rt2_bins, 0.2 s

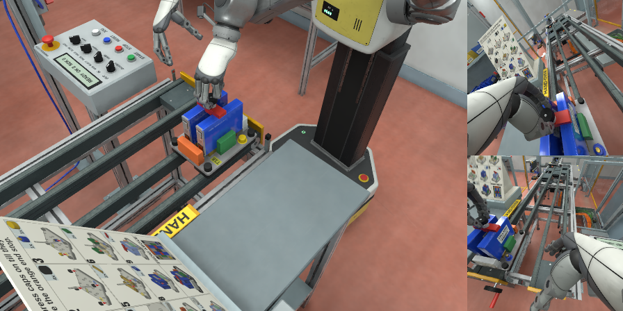R 564 -229 173, -25 47 -85, 96 -1 -29, 104, tips 9 -10 133, 25 112 135, 7 113 135, -11 113 131. L 644 2 188, 0 1 -100, -91 -42 0, 25, tips 15 -29 134, 26 -69 135, 7 -70 136, -11 -44 66. Base. Camera 1049 573 815, -41 -48 -78, -77 64 0

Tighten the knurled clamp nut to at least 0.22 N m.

0 128 128 128 128 128 128 0 128 128 128 128 128 128 128 128 128 128 128 128 128 128 128 129 129 50 230 128 128 128 128 128 128 128 128 128 128 127 126 128 128 128
